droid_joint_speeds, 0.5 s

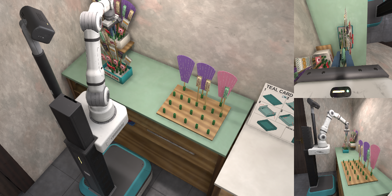R joints -27 20 96 0 64 122, 525 241 377, 1 0 -100, -100 8 -1, 16. Torso joints 594. Base. Camera -595 -819 1566, 50 37 -78, 54 -84 -5

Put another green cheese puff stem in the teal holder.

[0.00, 0.02, 0.03, 0.00, -0.05, 0.00, 0.91, 0.000, 0.000, 0.000, 0.000]
